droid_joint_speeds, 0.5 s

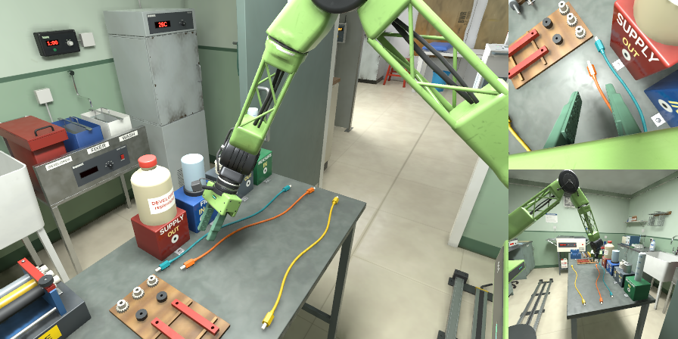R joints -8 45 111 -106 -28 50, 845 226 83, 17 49 -86, 94 -34 0, 42. Torso joints 717. Base. Camera 343 695 662, 50 -71 -49, -82 -57 -2

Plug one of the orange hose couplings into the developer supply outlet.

[-0.04, 0.05, -0.07, -0.08, -0.03, 0.04, 0.60, 0.000, 0.000, 0.000, 0.000]
